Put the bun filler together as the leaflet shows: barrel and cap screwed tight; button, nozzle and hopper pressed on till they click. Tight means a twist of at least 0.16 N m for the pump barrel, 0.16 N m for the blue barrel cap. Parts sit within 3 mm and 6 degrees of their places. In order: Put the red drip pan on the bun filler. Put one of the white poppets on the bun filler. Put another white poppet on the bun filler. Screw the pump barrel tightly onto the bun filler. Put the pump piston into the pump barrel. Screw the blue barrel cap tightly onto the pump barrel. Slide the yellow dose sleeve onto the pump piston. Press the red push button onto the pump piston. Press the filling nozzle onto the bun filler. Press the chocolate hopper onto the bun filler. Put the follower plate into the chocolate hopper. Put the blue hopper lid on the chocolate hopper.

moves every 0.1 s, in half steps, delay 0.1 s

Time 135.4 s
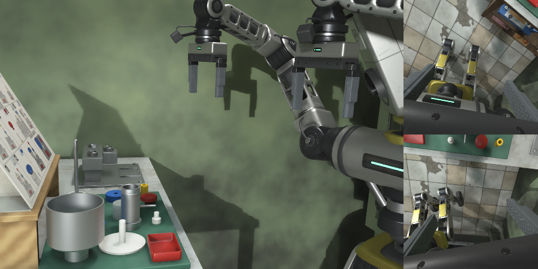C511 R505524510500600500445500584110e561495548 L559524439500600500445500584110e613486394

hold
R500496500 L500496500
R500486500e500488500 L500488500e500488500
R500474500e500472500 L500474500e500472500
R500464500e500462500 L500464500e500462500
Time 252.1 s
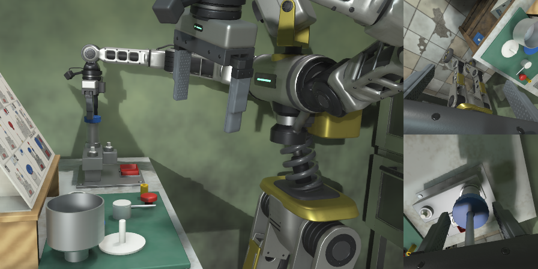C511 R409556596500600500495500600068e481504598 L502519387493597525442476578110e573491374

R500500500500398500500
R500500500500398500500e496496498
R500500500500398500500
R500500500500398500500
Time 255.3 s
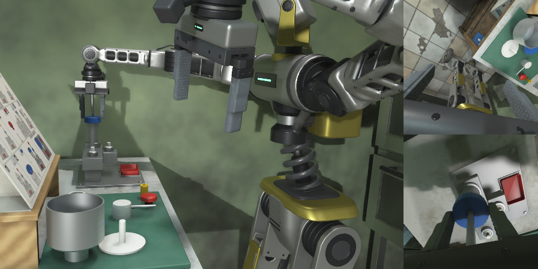C511 R409556596500600499600500499055e481504598 L502519387493597525442476578110e573491374

R498500501500548500500
R498500501500536500500
R498500501500534500500
R498500501500534500500
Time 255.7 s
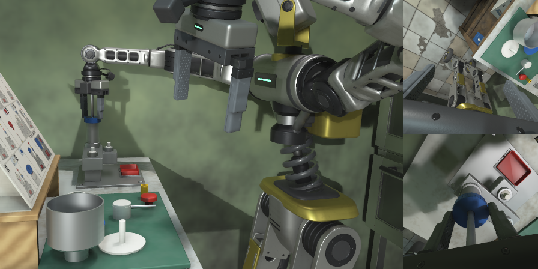C511 R409556596500600500591500459055e481504598 L502519387493597525442476578110e573491374

R498500501500536500500
R498500501500536500500
R498500501500534500500
R498500501500522500500
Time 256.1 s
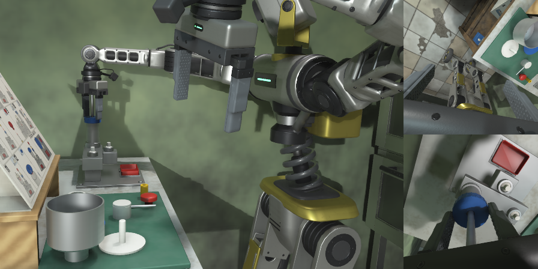C511 R409556596500600500579500438055e481504598 L502519387493597525442476578110e573491374

hold
hold
R498500501500504500513
hold
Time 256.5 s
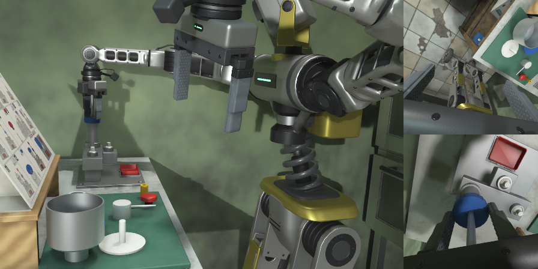C511 R409556596501600500573499432054e481504598 L502519387493597525442476578110e573491374

hold
hold
hold
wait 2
R500488500
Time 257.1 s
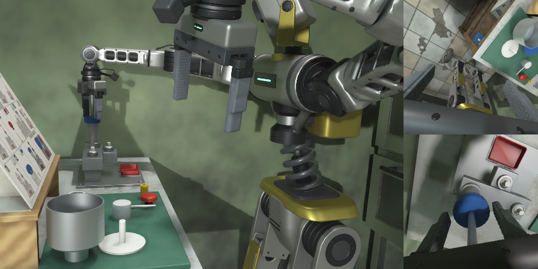C511 R409556596501600500572500431068e481504598 L502519387493597525442476578110e573491374

R500470500
R500444500
R502424499
R506410491501496502500e503458490
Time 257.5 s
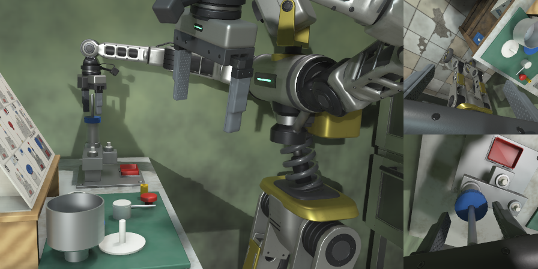C511 R409549596501600500572499431068e481502597 L502519387493597525442476578110e573491374

R515410480500488500496
R531438461500476500500
R544472444500466500496
R554508432500458500500
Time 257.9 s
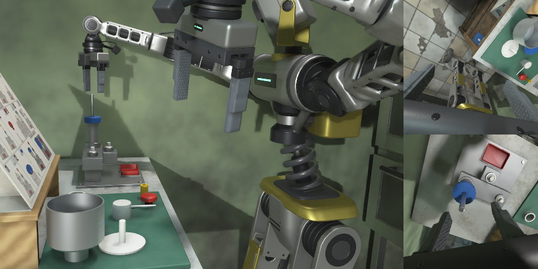C511 R413532591500600500579500438064e483494597 L502519387493597525442476578110e573491374

R559534421499452498497
R559550421499452498500e524518530
R557558422499454498496e518516522
R559562424499456498500e510518515
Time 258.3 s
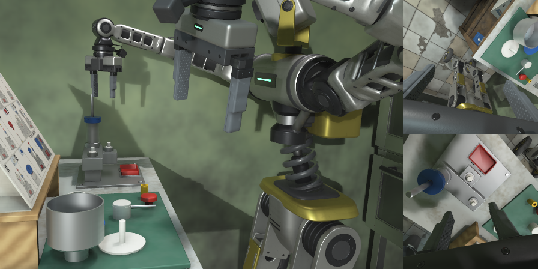C511 R425537575500600501595501469056e489498605 L502519387493597525442476578110e573491374

R557564425499456498496e507516510
R557564425497456500500
R557562425497454500497
R557562425499454498500
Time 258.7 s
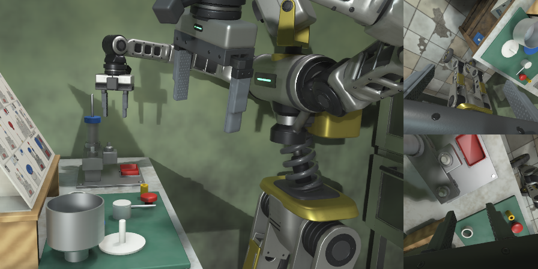C511 R438550558499600500600501502048e491501607 L502519387493597525442476578110e573491374

R554562424500456500497
R555562426500458500500
R555564429499456498496
R553566430499458498500e467508464
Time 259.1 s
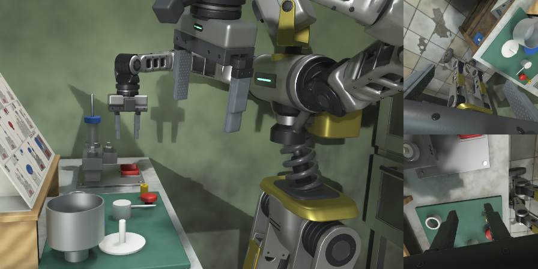C511 R450564542499600501594501535042e486504604 L502519387493597525442476578110e573491374

R552566431500460500500
R545564439498464501500
R537562452497470500500
R524548471499482498500
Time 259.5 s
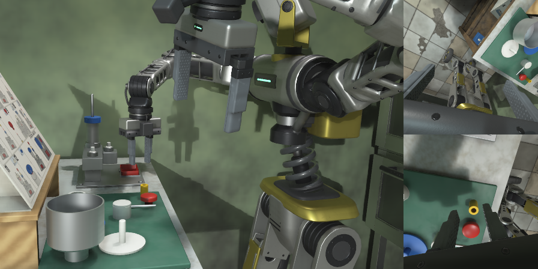C511 R461579527499600500578500562038e479507595 L502519387493597525442476578110e573491374

R510532486500492500497
R504516495500498500497
hold
hold
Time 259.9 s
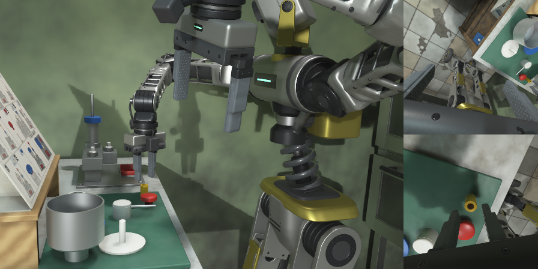C511 R464586523500600500572500569035e476511591 L502519387493597525442476578110e573491374

hold
hold
R498510501
R498522501
R500538500500498500500
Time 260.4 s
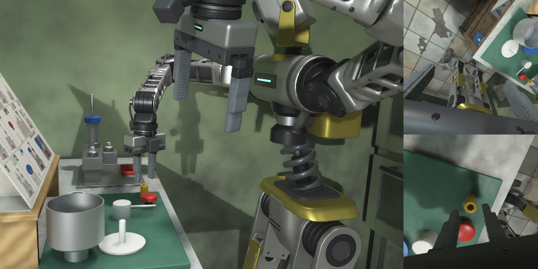C511 R464588523500600500573500569035e476511591 L502519387493597525442476578110e573491374

R499546498
R500542500
R500528500
R498514501
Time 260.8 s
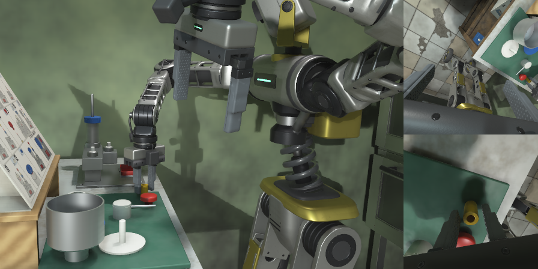C511 R464597523500600500572500569035e475515590 L502519387493597525442476578110e573491374

hold
R500500500
R502500499500500500475
hold
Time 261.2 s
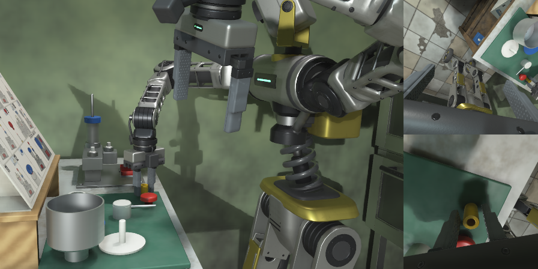C511 R464598523500600500572500569035e475516589 L502519387493597525442476578110e573491374

R500500500
hold
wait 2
R500488500e499486498
R498474501e502480506
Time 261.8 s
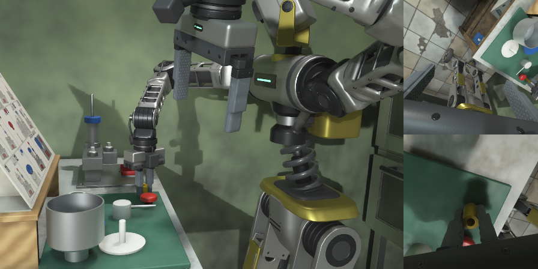C511 R464598523500600500572500569021e475516589 L502519387493597525442476578110e573491374

R495456506
R489440515
R476428532500498500500
R463426548500496500500
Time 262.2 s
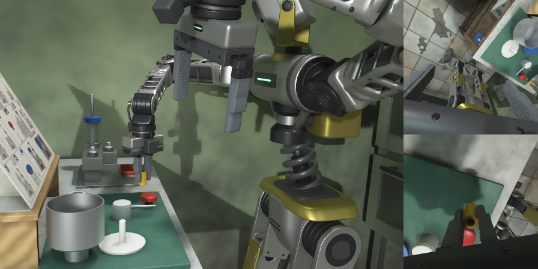C511 R462587526499600500572500570021e477511592 L502519387493597525442476578110e573491374

R455428557500496500500
R453432561502496499500
R452436564502496499500
R452436564500496500500e529478526
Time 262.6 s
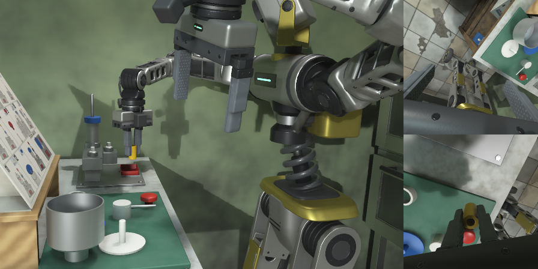C511 R452571538500600500569500572021e484506601 L502519387493597525442476578110e573491374

R450438565500496500500e525480521
R449438566501496502500
R449440566503496500500
R449440566502496499500
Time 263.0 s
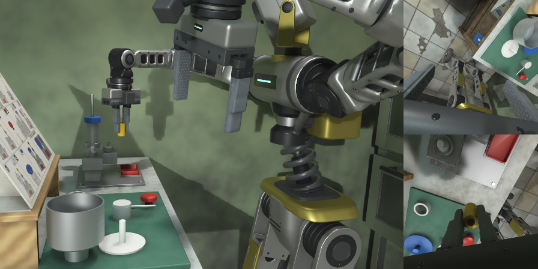C511 R441557553499600499567501574021e489503607 L502519387493597525442476578110e573491374

R449440566500496500500
R449440566501496502500
R449440566501494502500
R447442567
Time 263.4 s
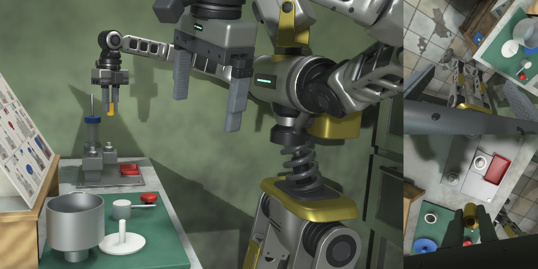C511 R430543568500600499565501576021e490501607 L502519387493597525442476578110e573491374

R447444567503496500500e485476479
R447446567503494500500e479472471
R445448571e471470459
R445456571501496502500
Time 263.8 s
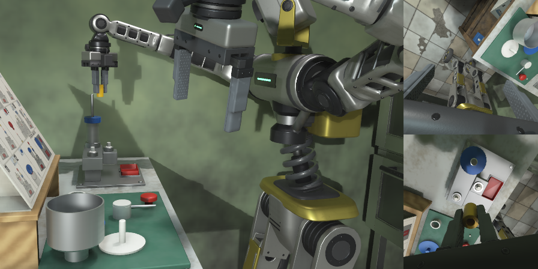C511 R418531583500600499562500579021e486496602 L502519387493597525442476578110e573491374

R450472560501496502500
R459490549503496500500
R473506531
R487516516
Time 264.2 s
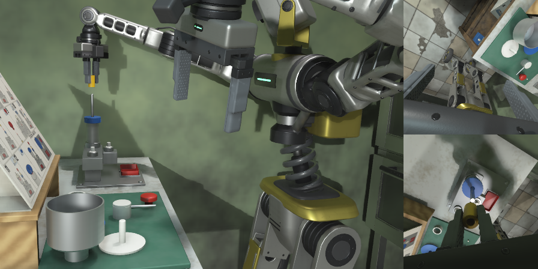C511 R409526595500600499559501581021e478491589 L502519387493597525442476578110e573491374

R495514506
R498506501
hold
hold
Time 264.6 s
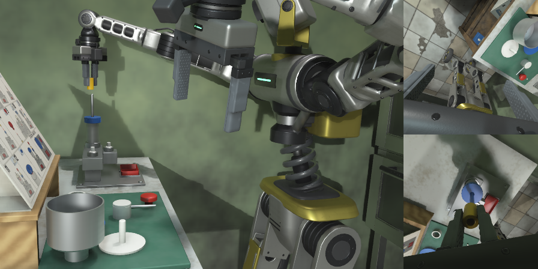C511 R408528596500600500559500581021e477492587 L502519387493597525442476578110e573491374

R505506497
R508510494
R508512497
R506512498
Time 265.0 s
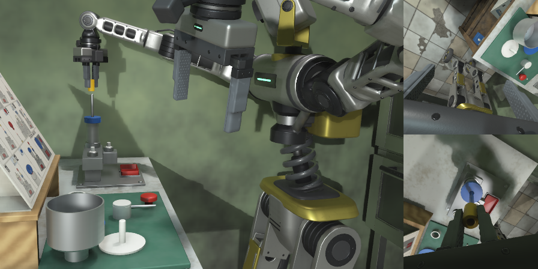C511 R409529595500600500559500581021e478493590 L502519387493597525442476578110e573491374

R503512498
R500512500
R500512500
R500510500
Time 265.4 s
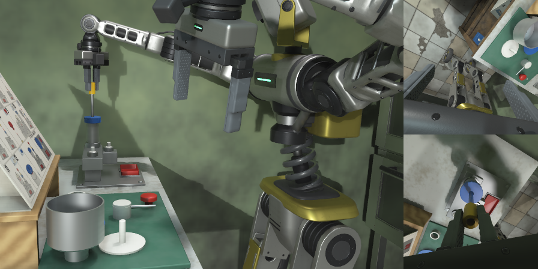C511 R409532595500600500559500581021e479495593 L502519387493597525442476578110e573491374

hold
hold
hold
R500510500
R500522500
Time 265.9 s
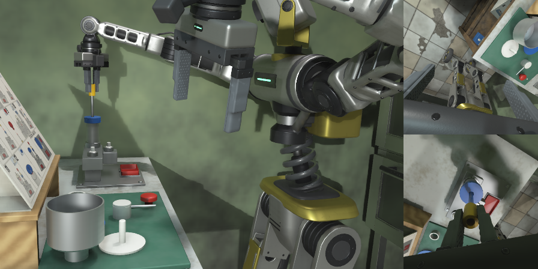C511 R409533595500600500559500581021e480495593 L502519387493597525442476578110e573491374

R500540500
R500554500
R500562500
R500558500e506518513
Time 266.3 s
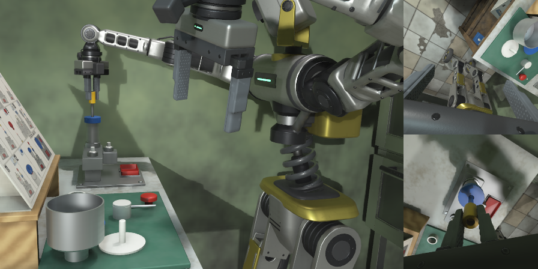C511 R409541595500600500559500581021e481499596 L502519387493597525442476578110e573491374

R500544500e503510508
R500526500500500500514
R500514500
hold
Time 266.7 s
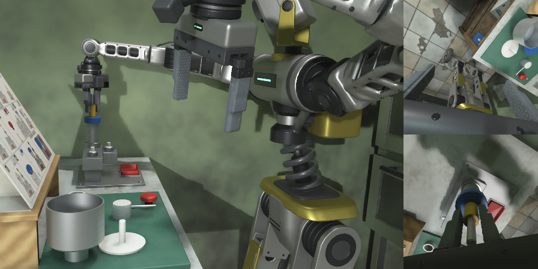C511 R409551595500600500559500581035e481502598 L502519387493597525442476578110e573491374

hold
hold
hold
R500488500
R500472500
